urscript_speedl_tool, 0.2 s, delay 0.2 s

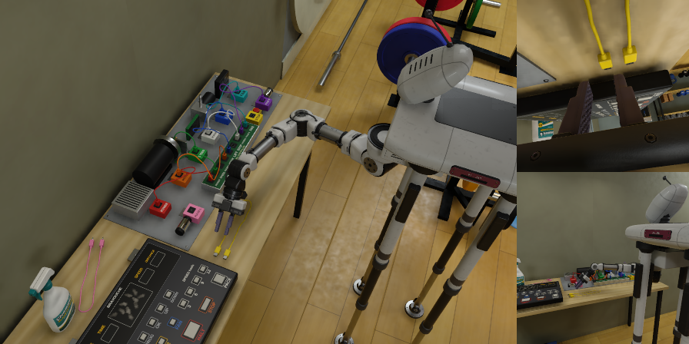R -65 1501 1044, -25 71 -66, 94 0 -35, 26. Base. Camera 2415, 3 75 66, 100 -4 0

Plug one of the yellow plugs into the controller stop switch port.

speedl(in_tool([0.003, 0.011, 0.117, 0.00, 0.00, 0.00]), a=5)
rq_move(195)
set_base([0.000, 0.000, 0.00])
